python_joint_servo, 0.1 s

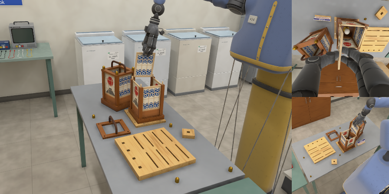R joints 119 68 -120 130 -71 -7 63, 637 -394 1213, 28 4 -96, 6 100 6, 0, tips 0 -13 176, 15 10 178, -15 10 178. Torso joints 917. Base. Camera 1362 958 1620, -43 -80 -42, -89 46 4
arm.servo_j([2.072, 1.192, -2.086, 2.264, -1.247, -0.124, 1.100])
arm.gripper.move(0.000)
arm.move_thumb(0.000, -0.013, 0.176)
arm.move_index(0.015, 0.010, 0.178)
arm.move_middle(-0.015, 0.010, 0.178)
torso.move(0.917)
base.move(0.000, 0.000, 0.000)

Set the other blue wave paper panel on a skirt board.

arm.servo_j([2.070, 1.193, -2.097, 2.265, -1.237, -0.133, 1.097])
arm.move_thumb(0.000, 0.005, 0.168)
arm.move_index(0.015, -0.004, 0.172)
arm.move_middle(-0.015, -0.004, 0.171)
